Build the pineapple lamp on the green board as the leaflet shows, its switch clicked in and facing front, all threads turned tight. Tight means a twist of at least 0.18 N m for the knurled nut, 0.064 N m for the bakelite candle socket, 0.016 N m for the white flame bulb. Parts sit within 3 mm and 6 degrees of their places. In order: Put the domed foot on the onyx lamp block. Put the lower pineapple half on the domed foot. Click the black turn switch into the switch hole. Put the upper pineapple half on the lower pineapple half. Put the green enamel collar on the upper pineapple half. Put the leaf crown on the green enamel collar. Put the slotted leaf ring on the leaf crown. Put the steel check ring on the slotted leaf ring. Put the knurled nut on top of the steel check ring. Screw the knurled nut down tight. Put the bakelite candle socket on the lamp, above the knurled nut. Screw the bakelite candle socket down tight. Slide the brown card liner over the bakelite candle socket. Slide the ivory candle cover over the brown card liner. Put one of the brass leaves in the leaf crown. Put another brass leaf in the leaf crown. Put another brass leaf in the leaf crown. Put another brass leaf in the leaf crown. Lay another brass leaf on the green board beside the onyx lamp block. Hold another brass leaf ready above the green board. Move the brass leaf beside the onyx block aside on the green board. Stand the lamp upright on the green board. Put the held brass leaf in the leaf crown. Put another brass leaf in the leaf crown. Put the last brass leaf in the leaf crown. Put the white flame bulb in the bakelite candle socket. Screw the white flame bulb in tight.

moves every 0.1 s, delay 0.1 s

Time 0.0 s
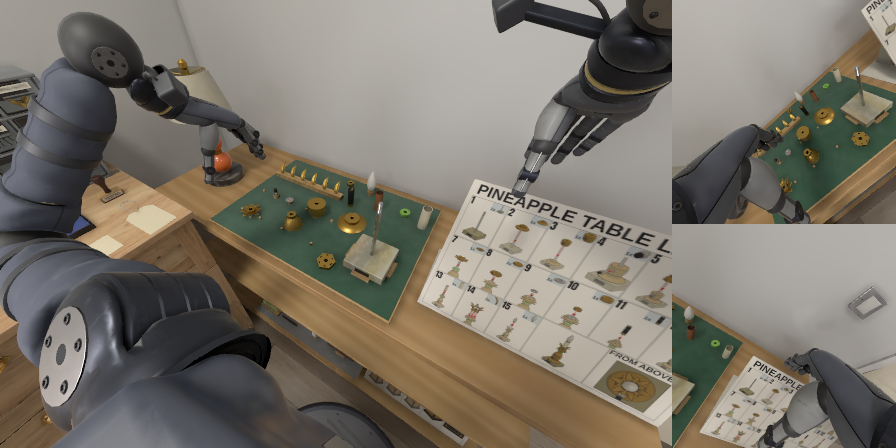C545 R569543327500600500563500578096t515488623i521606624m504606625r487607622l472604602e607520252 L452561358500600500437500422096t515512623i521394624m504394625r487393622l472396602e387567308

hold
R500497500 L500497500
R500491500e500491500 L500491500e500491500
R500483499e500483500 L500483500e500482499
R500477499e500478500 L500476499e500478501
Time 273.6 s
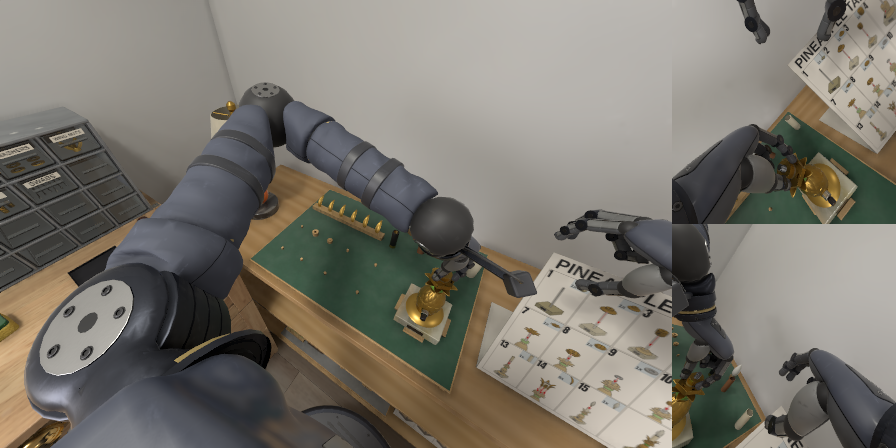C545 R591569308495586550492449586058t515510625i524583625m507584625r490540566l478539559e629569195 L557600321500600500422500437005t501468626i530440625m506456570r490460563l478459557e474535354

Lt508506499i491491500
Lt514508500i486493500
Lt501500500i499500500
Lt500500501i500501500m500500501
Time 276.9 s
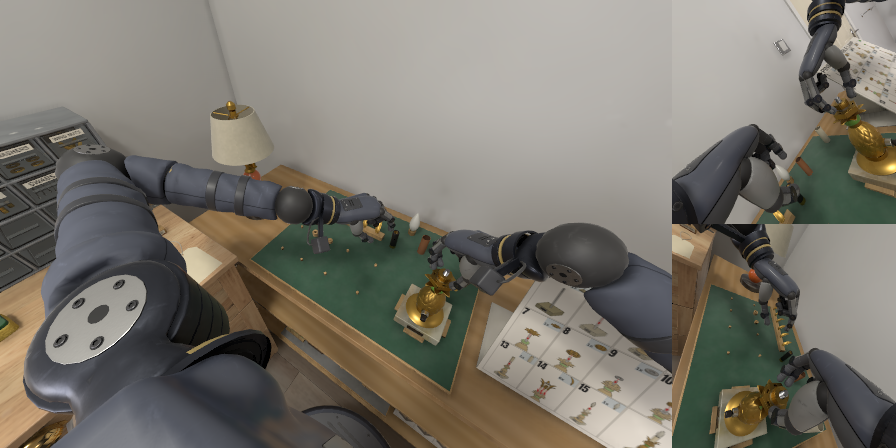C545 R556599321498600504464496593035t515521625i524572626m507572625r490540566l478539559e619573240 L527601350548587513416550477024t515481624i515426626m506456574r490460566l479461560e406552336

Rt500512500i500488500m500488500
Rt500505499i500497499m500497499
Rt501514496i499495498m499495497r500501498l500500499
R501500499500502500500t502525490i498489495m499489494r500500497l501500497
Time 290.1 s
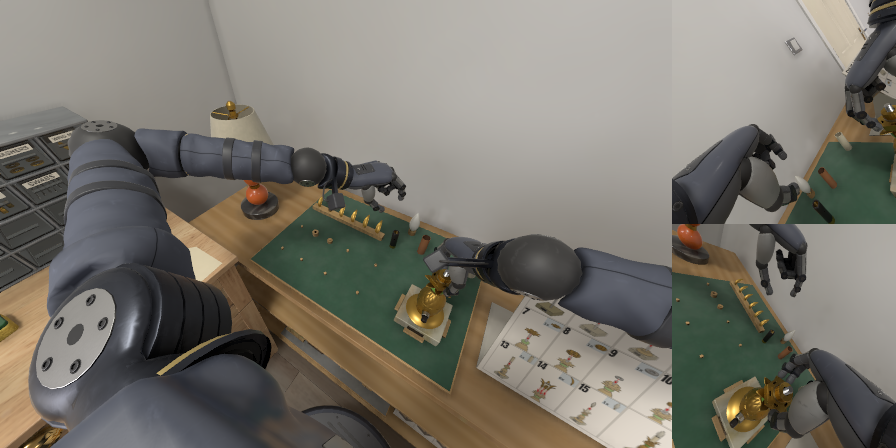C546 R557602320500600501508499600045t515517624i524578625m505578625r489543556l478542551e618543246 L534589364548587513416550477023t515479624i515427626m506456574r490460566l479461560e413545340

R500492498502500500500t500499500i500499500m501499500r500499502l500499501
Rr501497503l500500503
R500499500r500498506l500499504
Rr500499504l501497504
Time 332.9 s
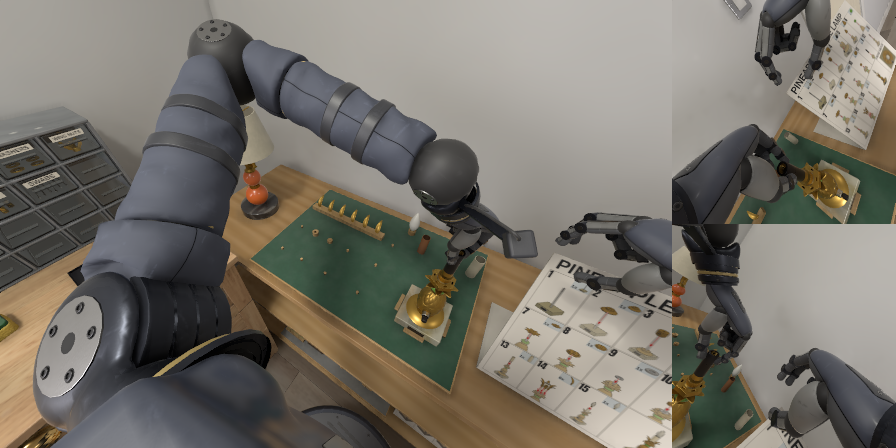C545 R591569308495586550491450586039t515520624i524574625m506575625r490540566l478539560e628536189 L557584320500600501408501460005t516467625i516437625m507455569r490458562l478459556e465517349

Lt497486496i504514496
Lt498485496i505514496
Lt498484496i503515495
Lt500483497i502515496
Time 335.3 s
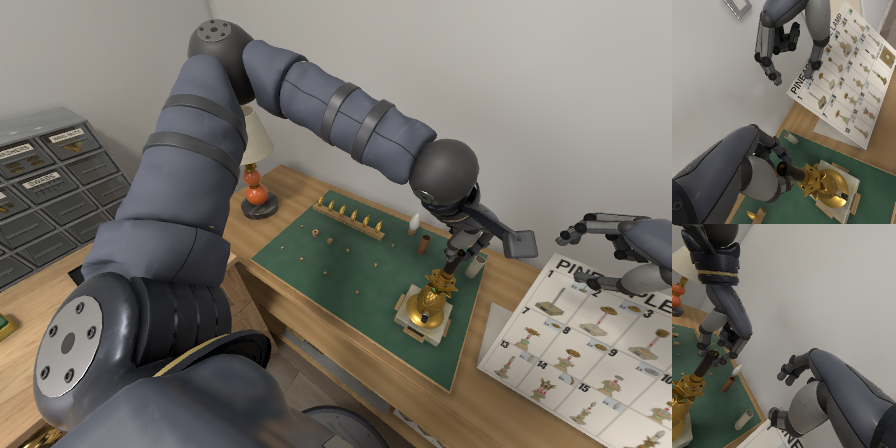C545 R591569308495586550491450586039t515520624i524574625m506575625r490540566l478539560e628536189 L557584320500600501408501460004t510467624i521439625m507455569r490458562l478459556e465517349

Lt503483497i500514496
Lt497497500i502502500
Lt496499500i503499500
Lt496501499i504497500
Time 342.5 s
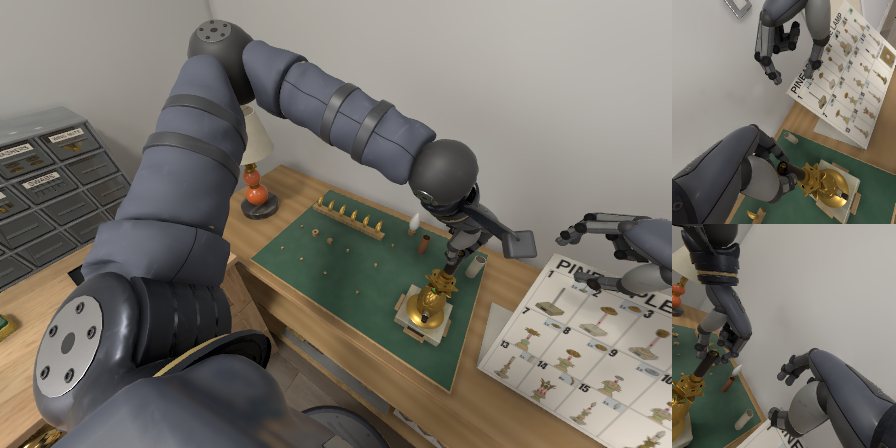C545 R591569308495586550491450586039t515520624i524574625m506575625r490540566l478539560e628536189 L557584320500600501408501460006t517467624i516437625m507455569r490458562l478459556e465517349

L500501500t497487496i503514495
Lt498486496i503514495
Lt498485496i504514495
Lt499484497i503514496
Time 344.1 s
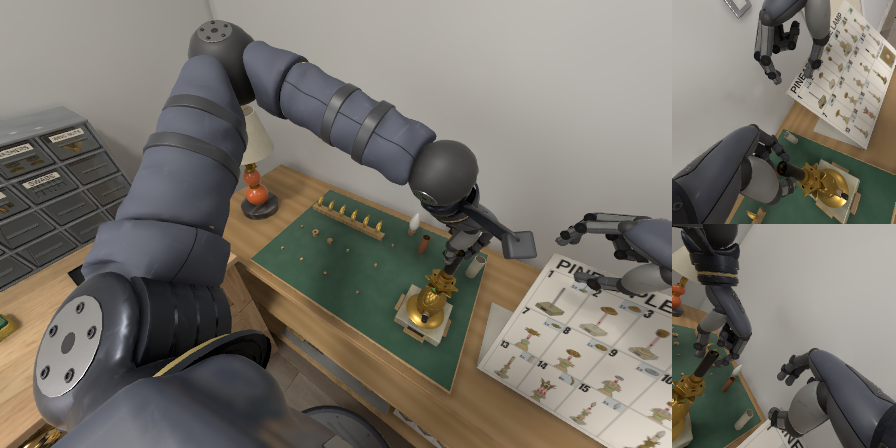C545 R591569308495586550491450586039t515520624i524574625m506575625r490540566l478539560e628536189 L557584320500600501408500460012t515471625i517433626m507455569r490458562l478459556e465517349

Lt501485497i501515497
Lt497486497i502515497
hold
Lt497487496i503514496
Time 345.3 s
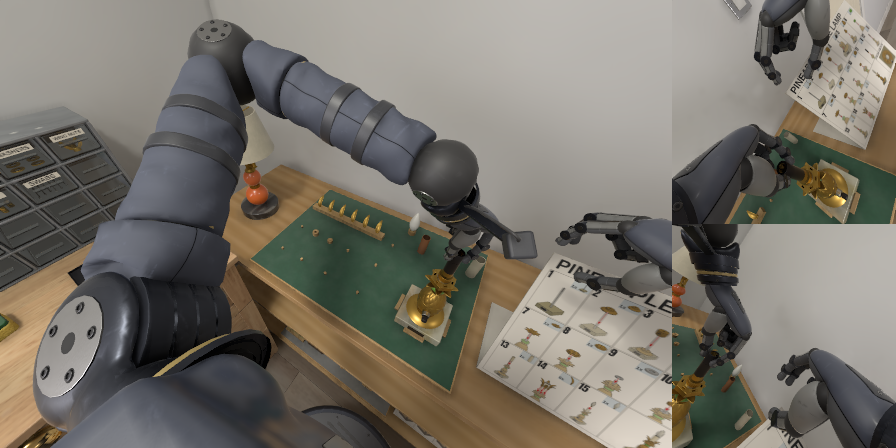C545 R591569308495586550491450586039t515520624i524574625m506575625r490540566l478539560e628536189 L557584320500600501408500460000t505464625i525442625m507455569r490458562l478459556e465517349

Lt495501500i505497500
Lt498502500i502496500
Lt504505500i497494500
Lt511506500i490493500
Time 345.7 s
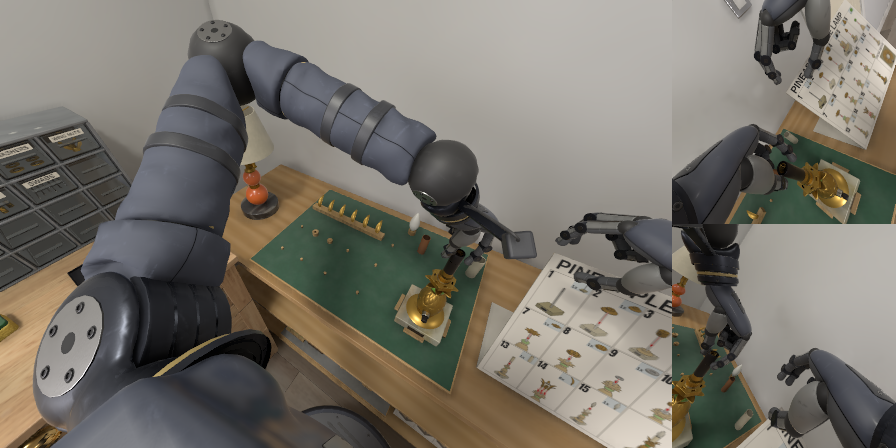C545 R591569308495586550491450586039t515520624i524574625m506575625r490540566l478539560e628536189 L557584320500600501408500460003t501465625i529439625m507455569r490458562l478459556e465517349

Lt514506500i487495500
Lt511502499i490499499
Lt506495498i496506499
Lt502488497i500513498
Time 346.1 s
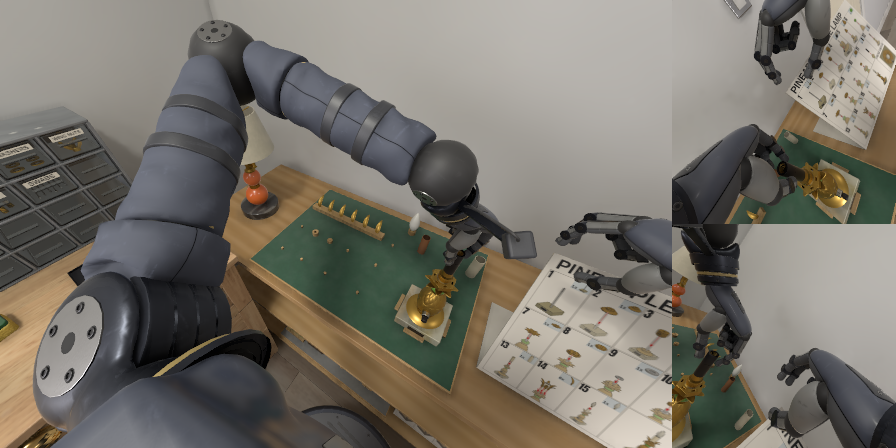C545 R591569308495586550491450586039t515520624i524574625m506575625r490540566l478539560e628536189 L557584320500600501408500460011t516470624i516434625m507455569r490458562l478459556e465517349

Lt501485497i502515497
Lt498487497i502514496
Lt497487497
Lt497486496i503514496
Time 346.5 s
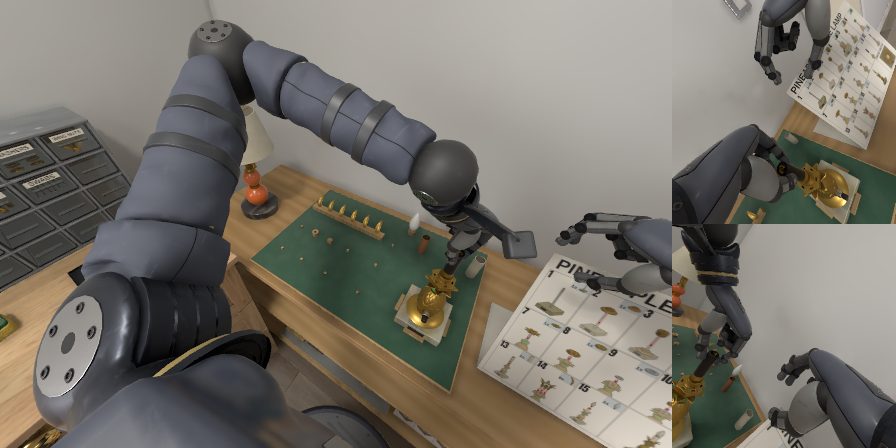C545 R591569308495586550491450586039t515520624i524574625m506575625r490540566l478539560e628536189 L557584320500600501408501460005t516467624i516437625m507455569r490458562l478459556e465517349

Lt497486496
Lt498485496i504514495
Lt498484496i503515495
Lt500483497i503515496
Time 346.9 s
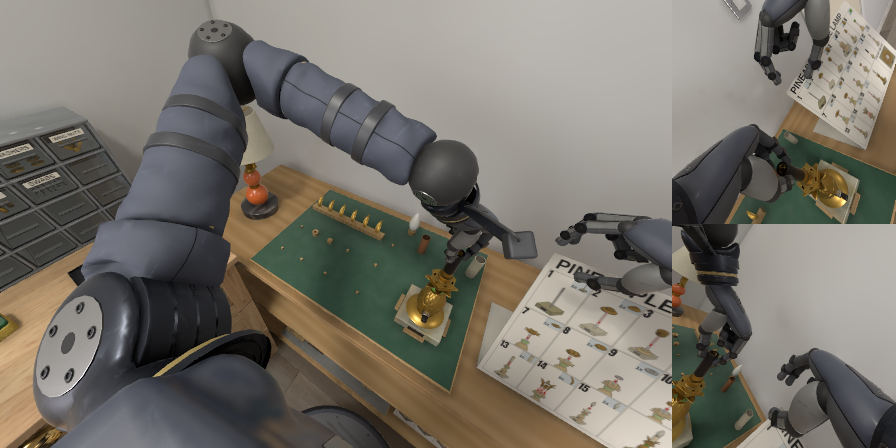C545 R591569308495586550491450586039t515520624i524574625m506575625r490540566l478539560e628536189 L557584320500600501408501460004t510466624i521439625m507455569r490458562l478459556e465517349

hold
Lt503483497i499514496
Lt497498500i503500500
Lt495501500i504497500
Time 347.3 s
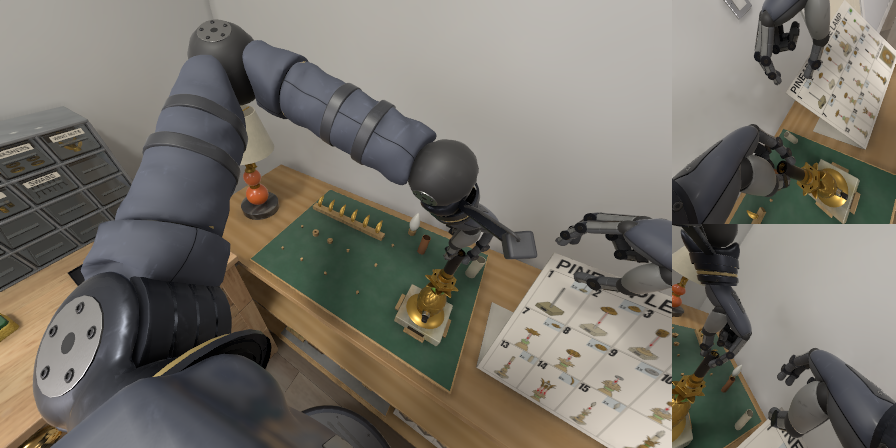C545 R591569308495586550491450586039t515520624i524574625m506575625r490540566l478539560e629536189 L557584320500600501408501460000t505463625i526444625m507455569r490458562l478459556e465517349

Li503496500
Lt501504499i499494500
Lt508506500i493493500
Lt513507500i488493500
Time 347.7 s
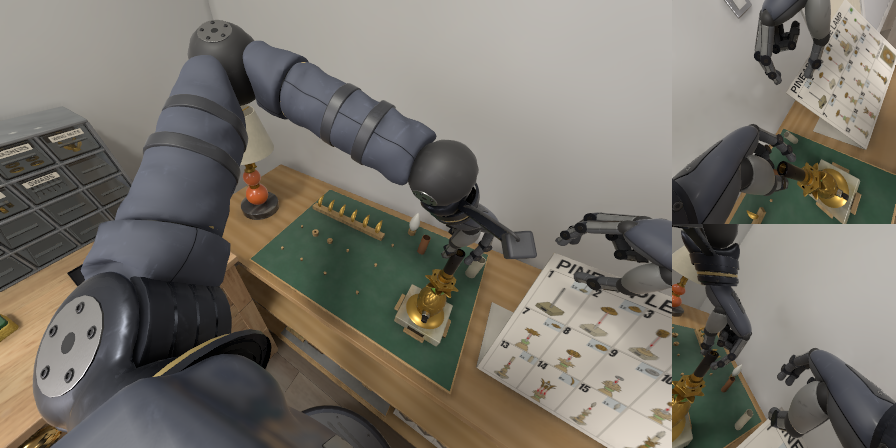C545 R591569308495586550491450586039t515520624i524574625m506575625r490540566l478539560e628536189 L557584320500600501409500460004t502465625i528438625m507455569r490458562l478459556e465517349

Lt513505500i488496500
Lt508498499i493503499
Lt504490498i499510498
Lt501485497i501515497
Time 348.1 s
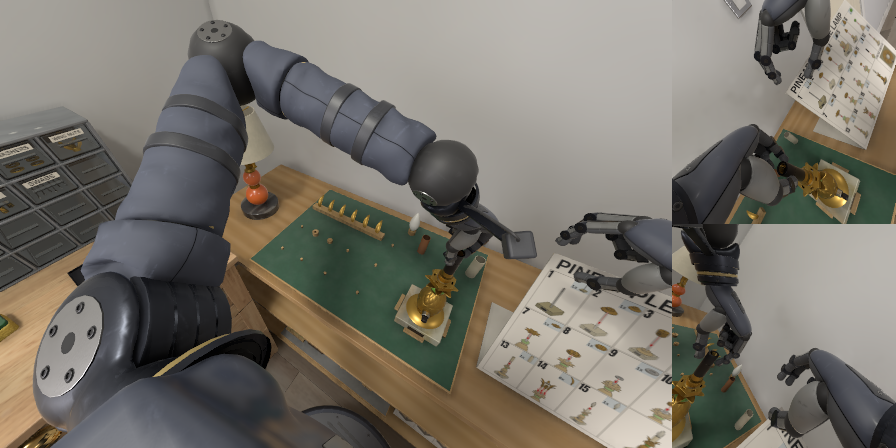C545 R591569308495586550491450586039t515520624i524574625m506575625r490540566l478539560e628536189 L557584320500600501408500460009t516469624i515435625m507455569r490458562l478459556e465517349

Lt498486497i502514497
Lt497487496i502514496
Lt497487496i503514496
Lt498486496i504514496
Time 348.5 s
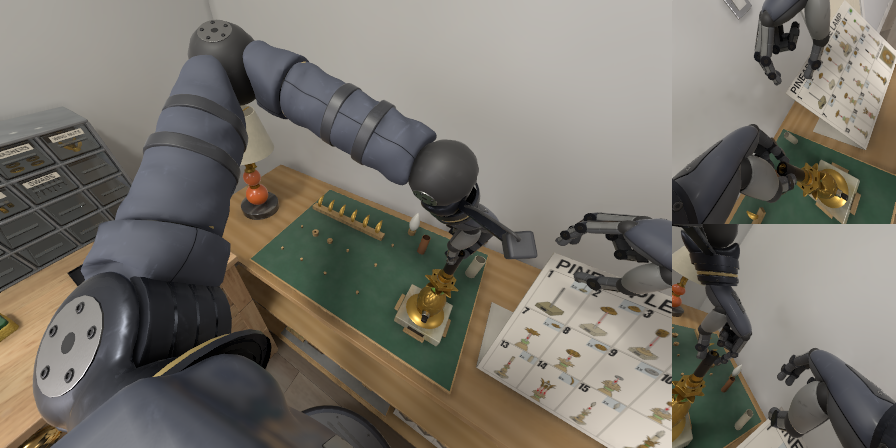C545 R591569308495586550491450586039t515520624i524574625m506575625r490540566l478539560e628536189 L557584320500600501408501460005t515467625i516437625m507455569r490458562l478459556e465517349

Lt498485496
Lt498484496i503515495
Lt499483496i502515495
Lt500483497i502515496
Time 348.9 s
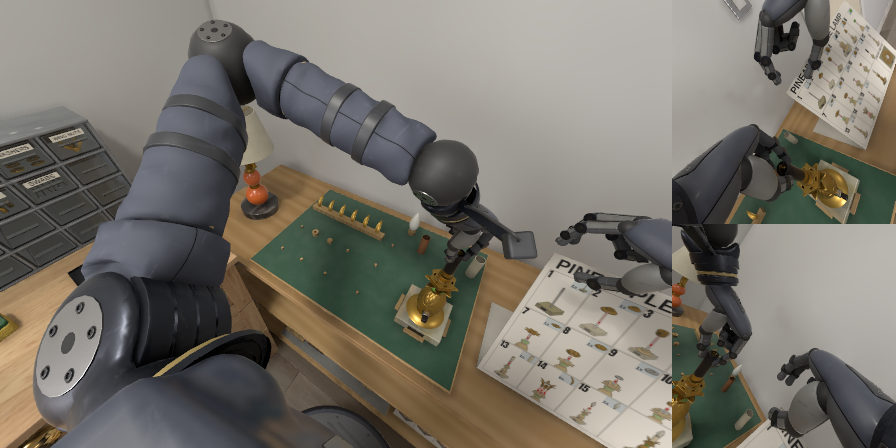C545 R591569308495586550491450586039t515520624i524574625m506575625r490540566l478539560e628536189 L557584320500600501408501460004t510466625i521439626m507455569r490458562l478459556e465517349

Lt502483497
Lt497496500i504502500
Lt496499500i504499500
Lt496501499i505497500
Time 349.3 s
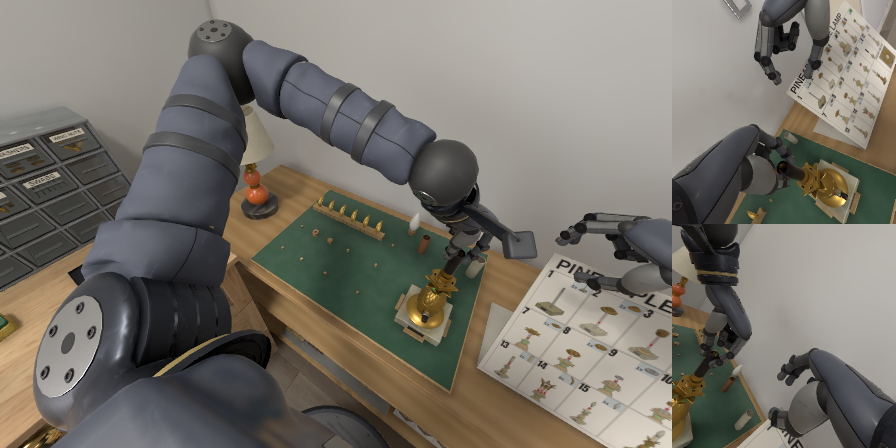C545 R591569308495586550491450586039t515520624i524574625m506575625r490540566l478539560e628536189 L557584320500600501408501460000t504464625i527442626m507455569r490458562l478459556e465517349

Lt499502499i501496500
Lt505506499i495493500
Lt511507500i489493500
Lt514506500i487495500
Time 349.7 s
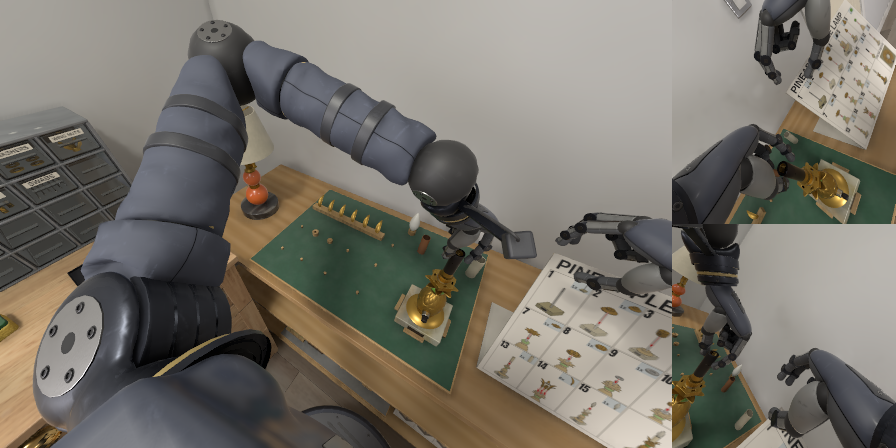C545 R591569308495586550491450586039t515520624i524574625m506575625r490540566l478539560e628536189 L557584320500600501408500460006t505467624i526436626m507455569r490458562l478459556e465517349

Lt510501500i491500500
Lt505493499i497507499
Lt502487497i501514497
Lt501485496i502515496
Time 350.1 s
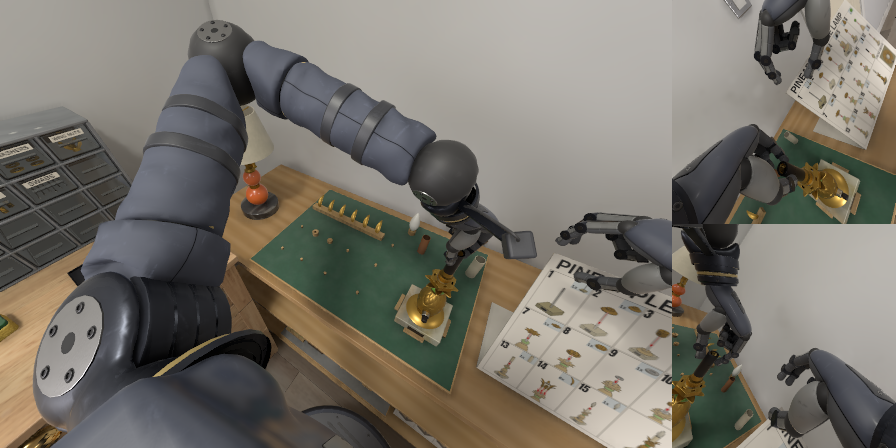C545 R591569308495586550491450586039t515520624i524574625m506575625r490540566l478539560e628536189 L557584320500600501408500460007t516468624i516436625m507455569r490458562l478459556e465517349

Lt497487496i502514496
Lt497487496i503514496
Lt497486496
Lt498485496i504514495
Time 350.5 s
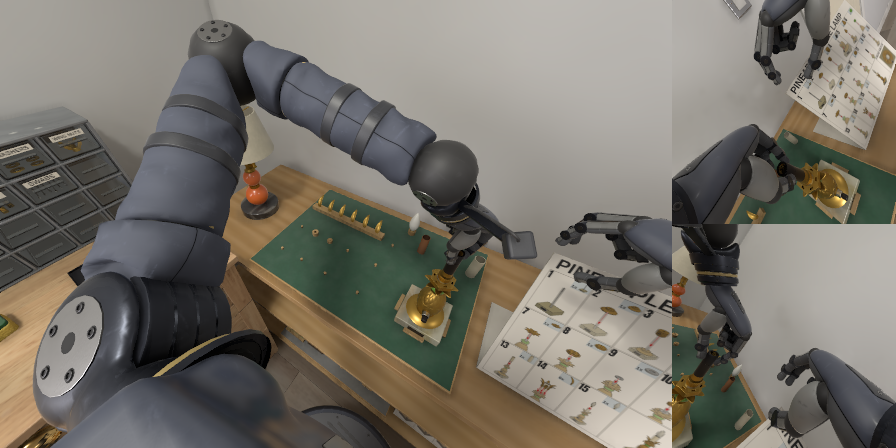C545 R591569308495586550491450586039t515520624i524574625m506575625r490540566l478539560e628536189 L557584320500600501408501460005t514467624i517438626m507455569r490458562l478459556e465517349

Lt498484496i503514495
Lt499484497i503515496
Lt500483497
Lt502483497i501515496
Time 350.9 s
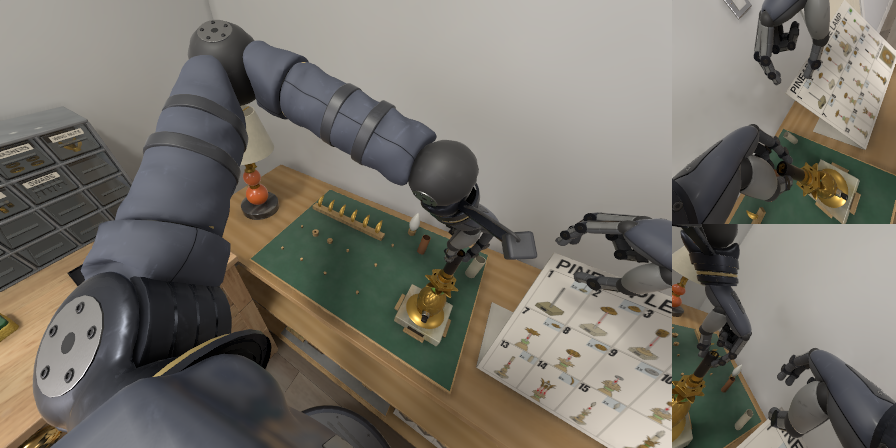C545 R591569308495586550491450586039t515520624i524574625m506575625r490540566l478539560e628536189 L557584320500600501408501460003t508465625i523440626m507455569r490458562l478459556e465517349

hold
Lt497498500i504500500
Lt495501500i504496500
Lt497502500i503495500
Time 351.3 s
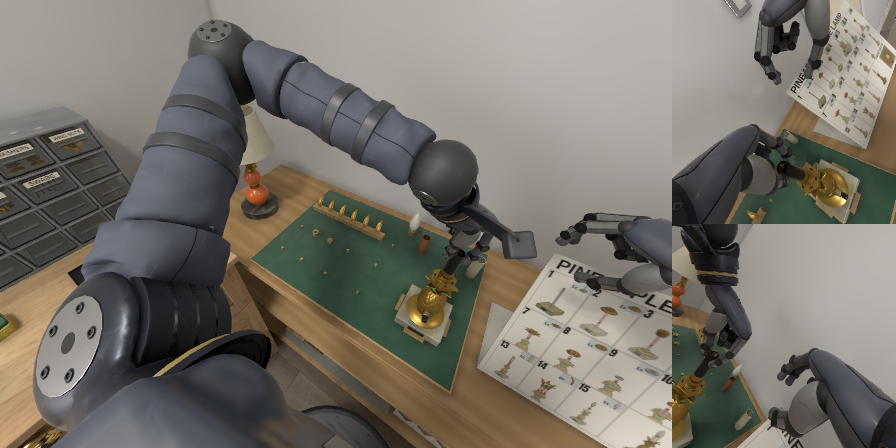C545 R591569308495586550491450586039t515520624i524574625m506575625r490540566l478539560e628536189 L557584320500600501408501460000t503464625i528443626m507455569r490458562l478459556e465517349

Lt502505499i498494500
Lt509507499i491493500
Lt514507500i487494500
Lt512503500i489498500
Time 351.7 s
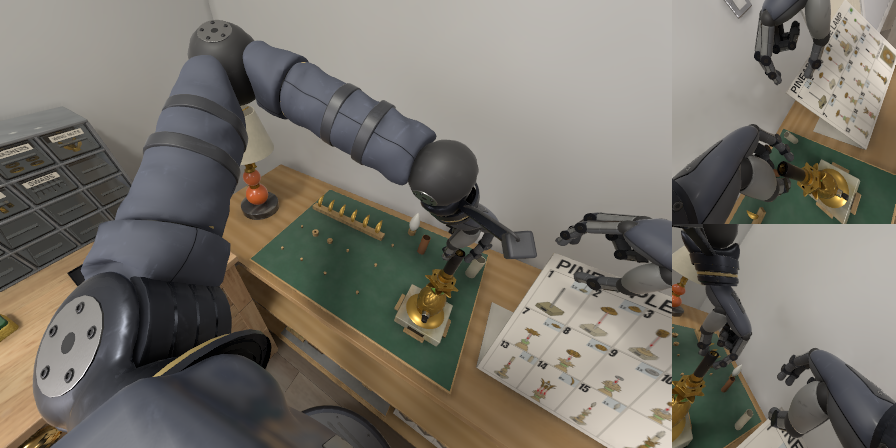C545 R591569308495586550491450586039t515520624i524574625m506575625r490540566l478539560e628536189 L557584320500600501408501460009t507469624i523435626m507455569r490458562l478459556e465517349

Lt507496499i494504499
Lt503489498i500511498
Lt501485497i502515497
Lt497487497i502514497
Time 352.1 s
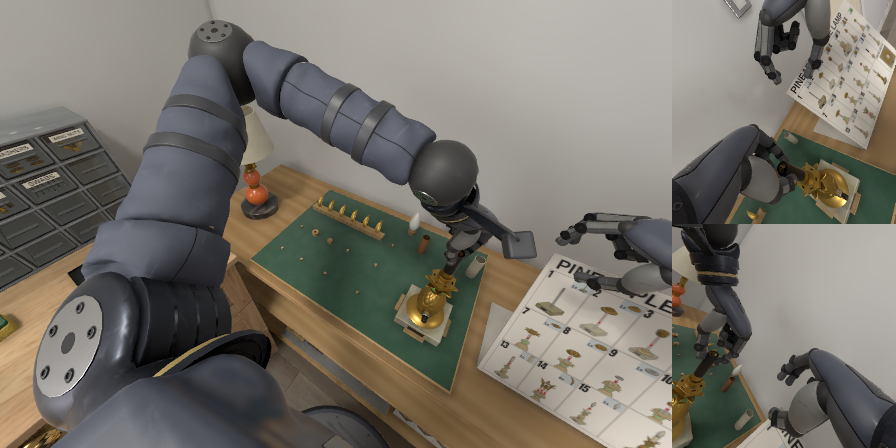C545 R591569308495586550491450586039t515520624i524574625m506575625r490540566l478539560e628536189 L557584320500600501408500460006t517467624i516437625m507455569r490458562l478459556e465517349

Lt497487496i502514496
Lt497487496i503514495
Lt498486496i504514495
Lt498485496i504514495
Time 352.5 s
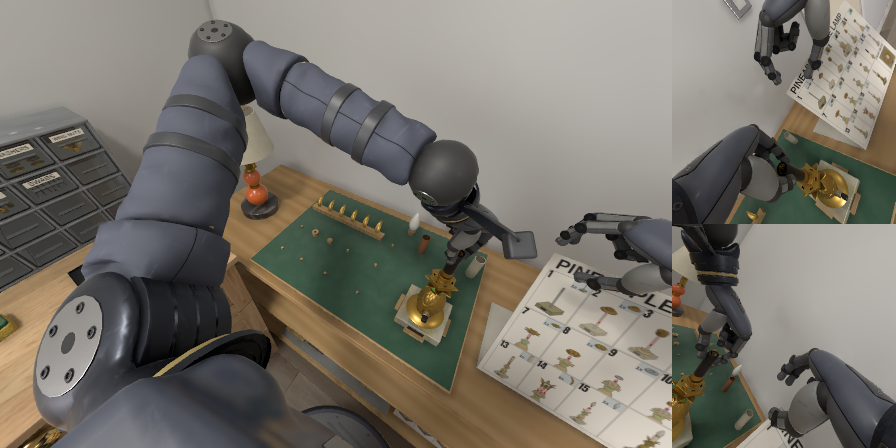C545 R591569308495586550491450586039t515520624i524574625m506575625r490540566l478539560e628536189 L557584320500600501408501460005t514467625i517438625m507455569r490458562l478459556e465517349

Lt499484496i503514495
Lt500483497i502514496
Lt501483497i500514496
Li499514496
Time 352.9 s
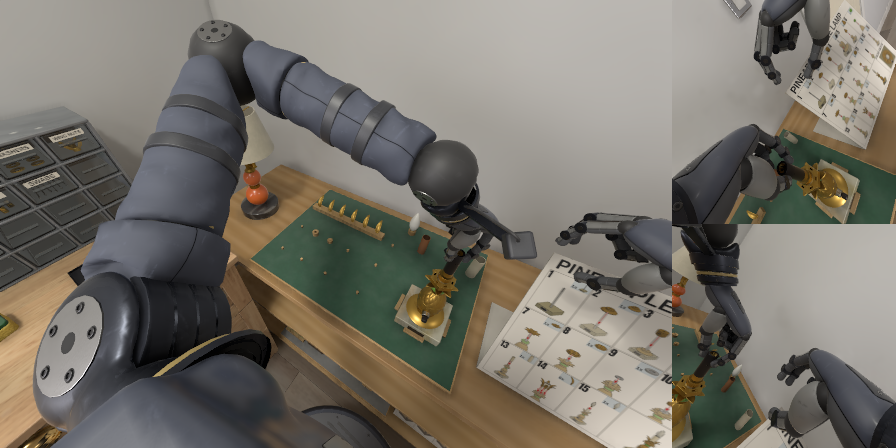C545 R591569308495586550491450586039t515520624i524574625m506575625r490540566l478539560e628536189 L557584320500600501408500460001t507465625i524441625m507455569r490458562l478459556e465517349

Lt497497499i503501500
Lt495500499i504498500
Lt496501500i504497500
Lt500503500i501495500
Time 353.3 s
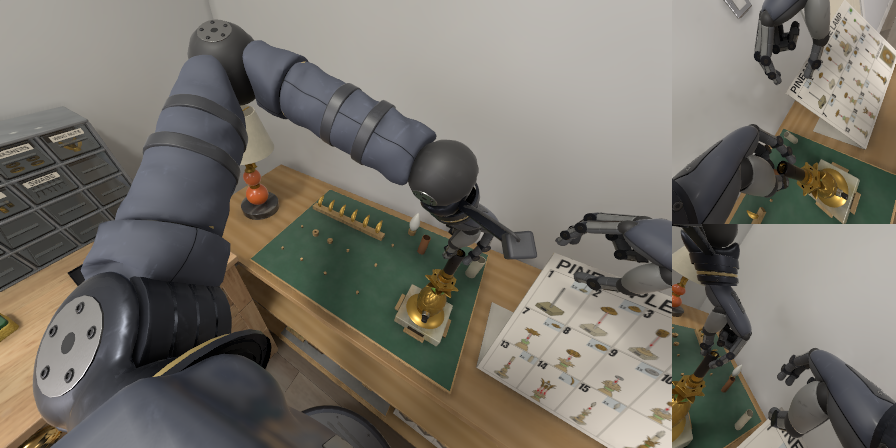C545 R591569308495586550491450586039t515520624i524574625m506575625r490540566l478539560e628536189 L557584320500600501408500460001t502464624i528441625m507455569r490458562l478459556e465517349

Lt507506500i494493500
Lt512507500i488493500
Lt513505500i487496500
Lt509500499i492501499
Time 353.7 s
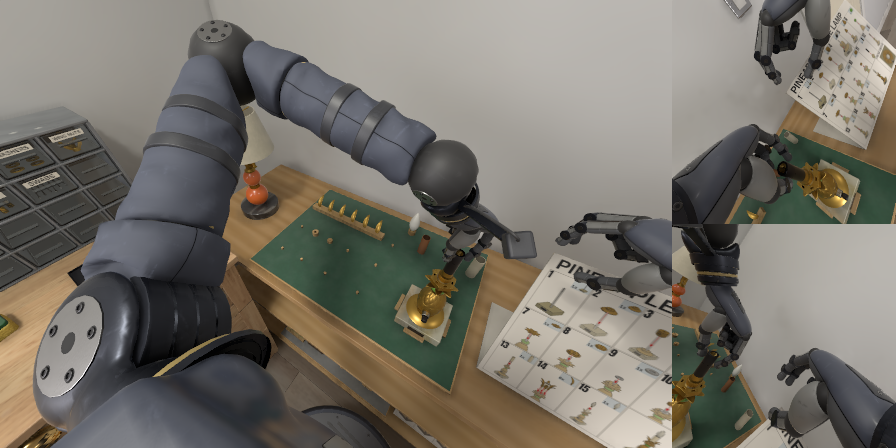C545 R591569308495586550491450586039t515520624i524574625m506575625r490540566l478539560e628536189 L557584320500600501408501460010t510470625i521434625m507455569r490458562l478459556e465517349

Lt505492498i498509498
Lt501486497i501515497
Lt498486497i502515497
Lt497487497
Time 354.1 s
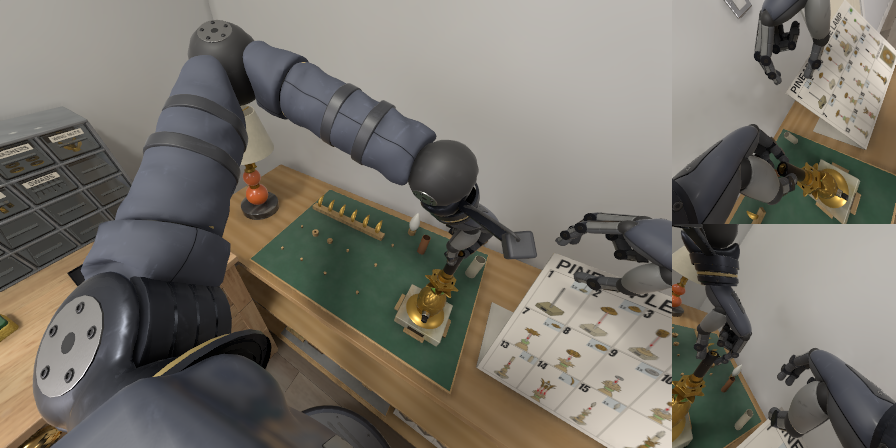C545 R591569308495586550491450586039t515520624i524574625m506575625r490540566l478539560e628536189 L557584320500600501408501460006t517467624i515437625m507455569r490458562l478459556e465517349

Lt497487496i503514496
Lt498486496i504514496
Lt498485496
Lt498484496i503514495
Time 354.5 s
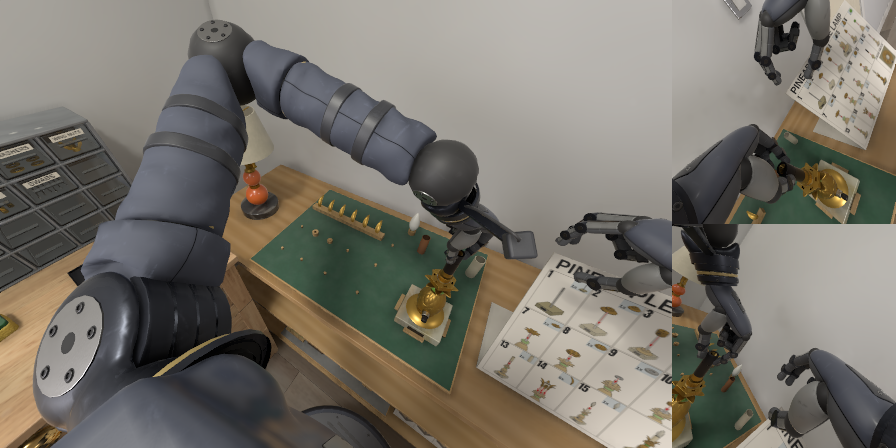C545 R591569308495586550491450586039t515520624i524574625m506575625r490540566l478539560e628536189 L557584320500600501408501460005t513467624i518438626m507455569r490458562l478459556e465517349

Lt499483496i503515495
L500501501t500483497
Lt502483497i501514496
Lt497496500i503502500
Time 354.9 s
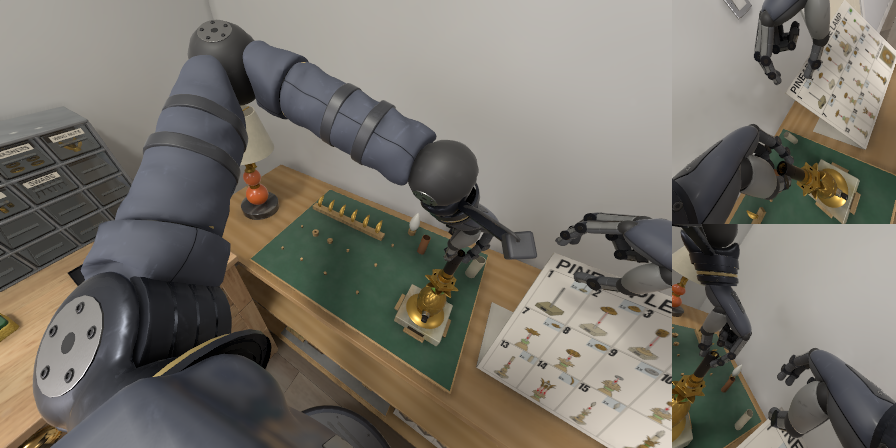C545 R591569308495586550491450586039t515520624i524574625m506575625r490540566l478539560e628536189 L557584320500600501408501460001t506464625i525442625m507455569r490458562l478459556e465517349

Lt496499499i503499500
Lt496501499i504497500
Lt498502499i502496500
Lt504505500i497494500
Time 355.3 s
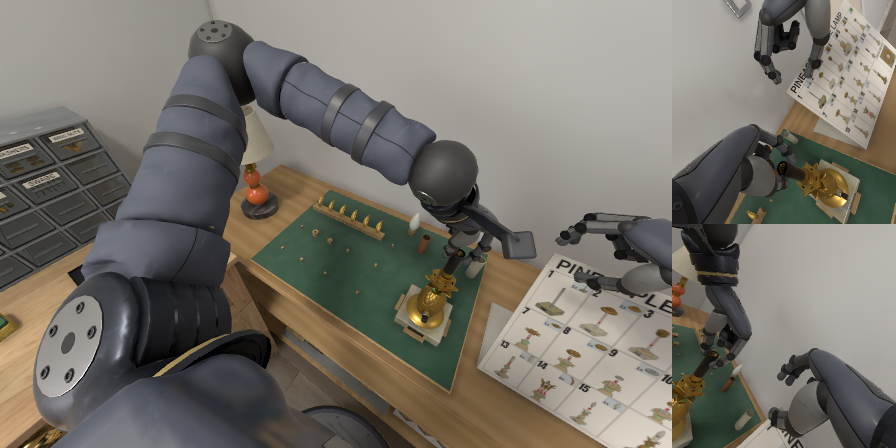C545 R591569308495586550491450586039t515520624i524574625m506575625r490540566l478539560e628536189 L557584320500600501409500460001t501464624i529441625m507455569r490458562l478459556e465517349

Lt510507500i490493500
Lt514506500i487494500
Lt511502500i490499500
Lt506495499i495506499
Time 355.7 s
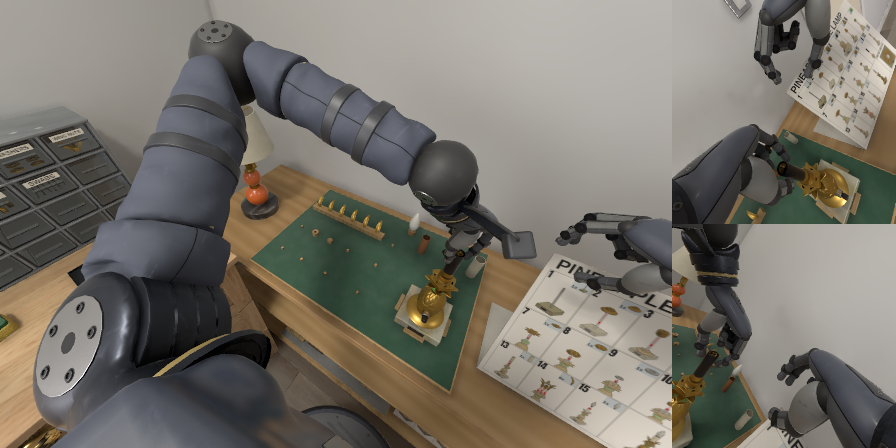C545 R591569308495586550491450586039t515520624i524574625m506575625r490540566l478539560e628536189 L557584320500600501408501460011t513471624i518433625m507455569r490458562l478459556e465517349

Lt502488498i500513498
Lt501485497i502515497
Lt498487497
Lt497487496i503514496
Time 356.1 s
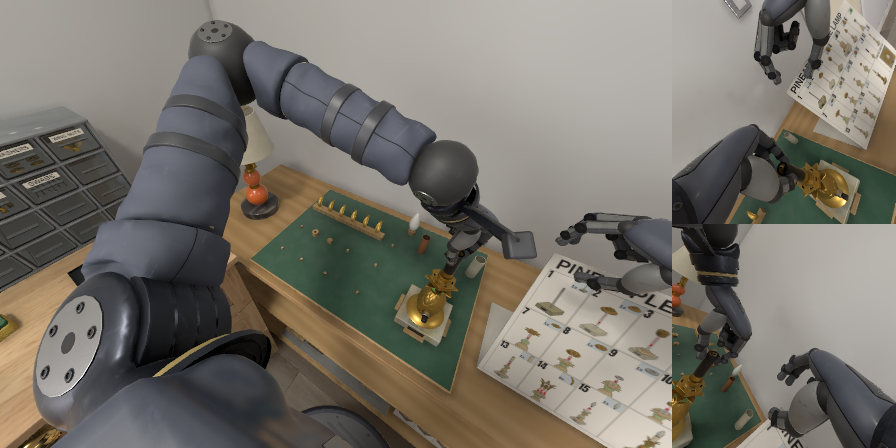C545 R591569308495586550491450586039t515520624i524574625m506575625r490540566l478539560e628536189 L557584320500600501408501460006t517467624i516437626m507455569r490458562l478459556e465517349

Lt497486496
Li504514495
Lt498485496
Lt498484496i503515495
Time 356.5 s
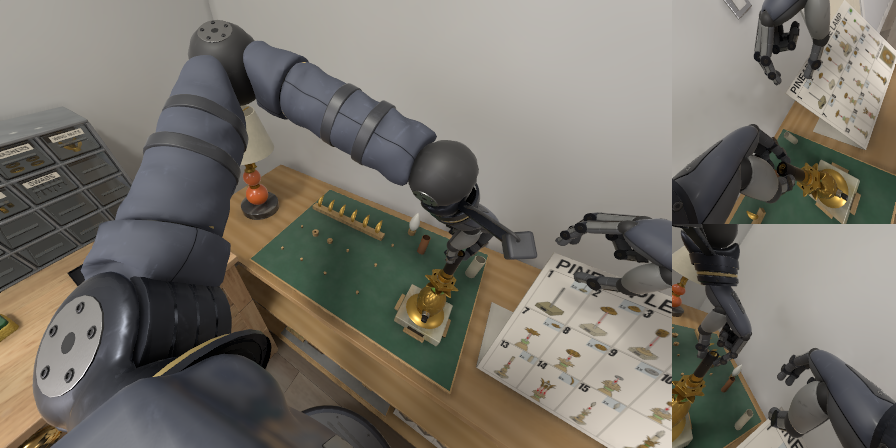C545 R591569308495586550491450586039t515520624i524574625m506575625r490540566l478539560e628536189 L557584320500600501408501460005t512467624i519439625m507455569r490458562l478459556e465517349

Lt500483497i502514496
Lt501483497i501514496
Lt503483497i499514496
Lt497498499i503500500
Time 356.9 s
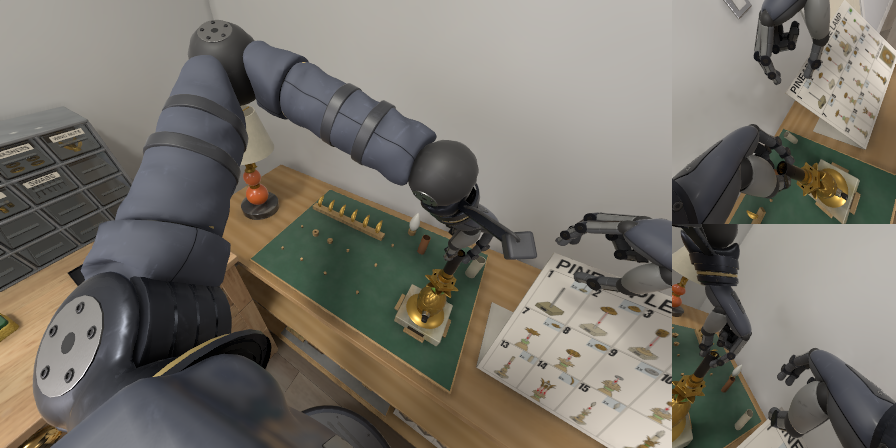C545 R591569308495586550491450586039t515520624i524574625m506575625r490540566l478539560e628536189 L557584320500600501408500460001t506464625i525442625m507455569r490458562l478459556e465517349

Lt495500500i505498500
Lt496501500i504496500
Lt501504500i499495500
Lt508506499i492493500
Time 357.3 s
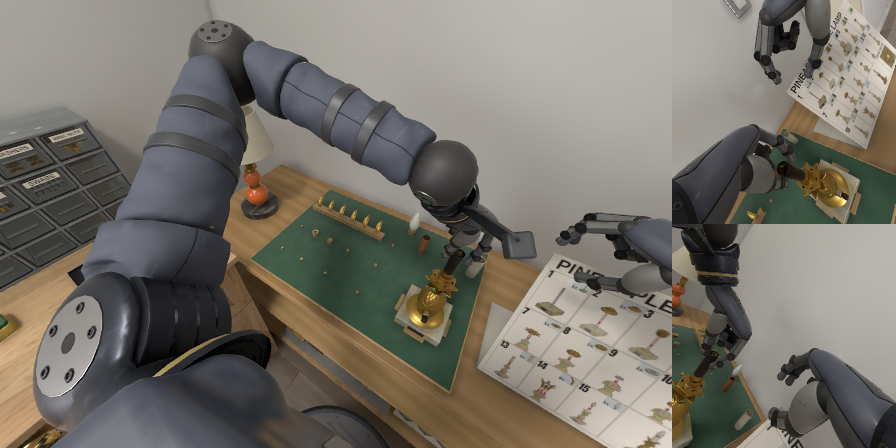C545 R591569308495586550491450586039t515520624i524574625m506575625r490540566l478539560e628536189 L557584320500600501409500460002t501464625i530440625m507455569r490458562l478459556e465517349

Lt514507499i488494500
Lt513505500i489496500
Lt508498499i494502499
Lt503490498i498510498
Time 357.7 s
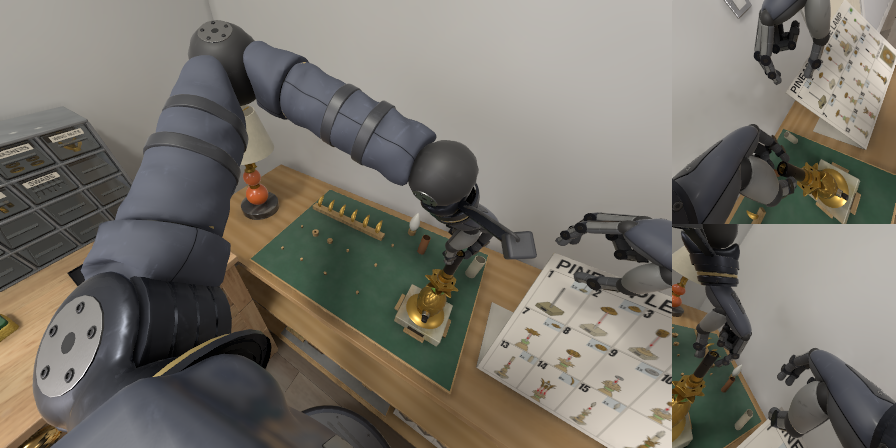C545 R591569308495586550491450586039t515520624i524574625m506575625r490540566l478539560e628536189 L557584320500600501408501460012t515471625i517433625m507455569r490458562l478459556e465517349

Lt501485497i501515497
Lt498486497i502514497
Lt497487497
Lt497487496i503514496
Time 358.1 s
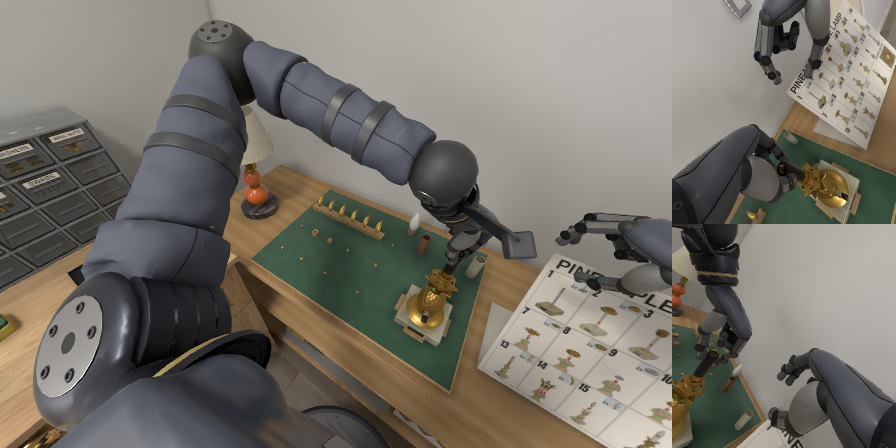C545 R591569308495586550491450586039t515520624i524574625m506575625r490540566l478539560e628536189 L557584320500600501408501460005t516467624i516437625m507455569r490458562l478459556e465517349

Lt497486496i503514496
Lt498485496i504514495
Lt498484496i503514495
Lt500483496i503515495
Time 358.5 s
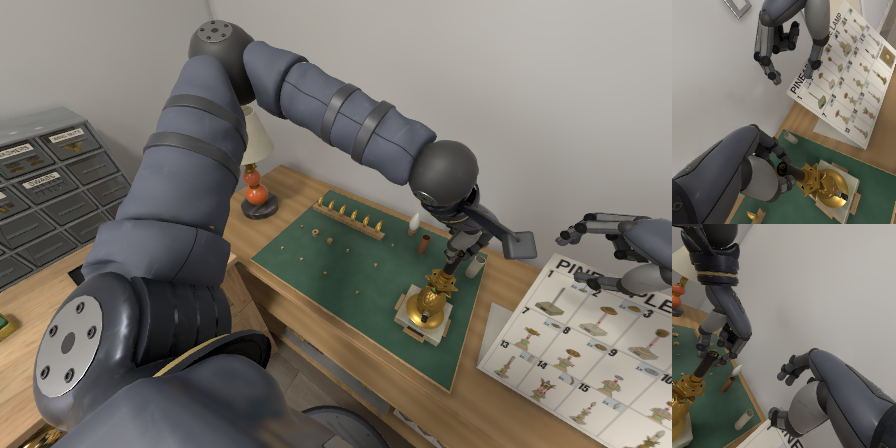C545 R591569308495586550491450586039t515520624i524574625m506575625r490540566l478539560e628536189 L557584320500600501408501460004t511467625i520439625m507455569r490458562l478459556e465517349

Lt501483497i501514496
Li500514496
Lt497497500i502501501
Lt496499499i504498500
